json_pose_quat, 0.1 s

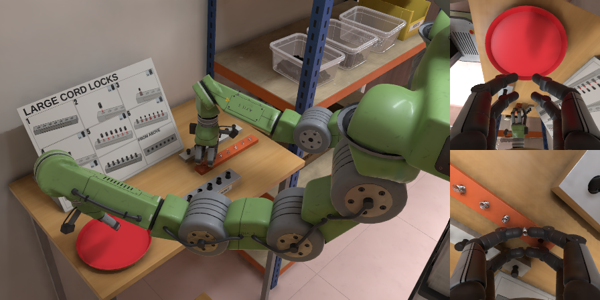R 608 -85 11, 0 0 -100, -45 89 0, 6, tips 18 -10 130, 18 11 130, -18 7 130, -18 -8 130. L 607 303 105, 3 -45 -89, 100 7 0, 21, tips 18 19 146, 18 -19 146, -18 -18 146, -18 19 147. Base. Camera -24 780 943, 42 -64 -64, -81 -58 4
{"right": {"position": [0.608, -0.085, 0.011], "rotation": [0.001, 0.230, -0.973, 0.001], "gripper": 0.006, "thumb": [0.018, -0.010, 0.130], "index": [0.018, 0.011, 0.130], "middle": [-0.018, 0.007, 0.130], "ring": [-0.018, -0.008, 0.130]}, "left": {"position": [0.607, 0.303, 0.105], "rotation": [0.171, 0.665, 0.709, -0.159], "gripper": 0.021, "thumb": [0.018, 0.019, 0.146], "index": [0.018, -0.019, 0.146], "middle": [-0.018, -0.018, 0.146], "ring": [-0.018, 0.019, 0.147]}, "base": [0.000, 0.000, 0.000]}

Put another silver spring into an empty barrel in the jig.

{"right": {"position": [0.608, -0.085, 0.010], "gripper": 0.007, "thumb": [0.018, -0.011, 0.130], "index": [0.018, 0.010, 0.130], "middle": [-0.018, 0.007, 0.129], "ring": [-0.018, -0.007, 0.130]}, "left": {"gripper": 0.022, "middle": [-0.018, -0.018, 0.147]}}
